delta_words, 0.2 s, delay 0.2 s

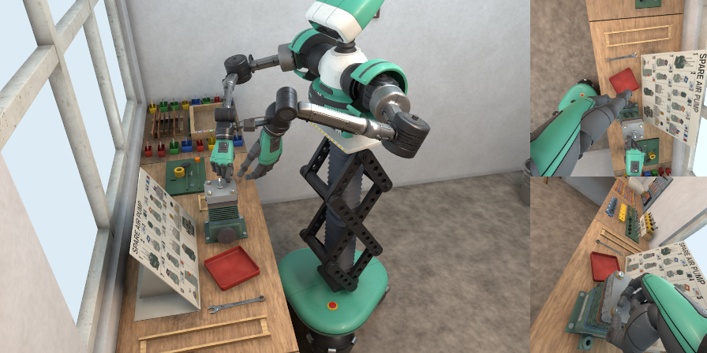R -156 863 1267, 0 100 1, -9 1 -100, 7, tips 19 31 106, 18 61 109, 6 45 62, -10 41 57, -22 42 51. L -78 606 1011, -64 41 65, -24 -91 34, 10, tips 69 -88 87, 29 -109 120, 5 -116 127, -18 -110 121, -41 -93 104. Base. Camera 1057, -2 56 83, 100 4 0

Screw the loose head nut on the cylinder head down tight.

R right 2 near 2 ccw 43 open 3t499499500i499503499m500499506r500499504l501498503 L right 0 close 1t499501500i500500500m500500500r500500500l500500500 B500500500
